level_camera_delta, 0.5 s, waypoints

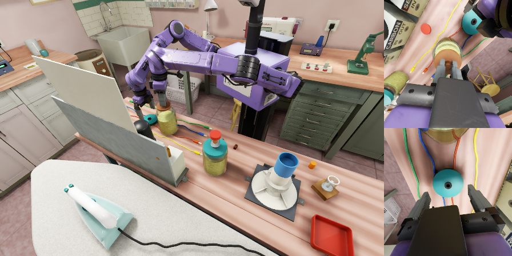R -300 592 767, 0 100 0, -44 0 -90, 94. L -176 471 682, -9 100 0, 1 0 100, 17. Camera 1508, -5 69 72, 100 8 0

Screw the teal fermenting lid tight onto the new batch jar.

R501527499500490500500 L501501501500500500495
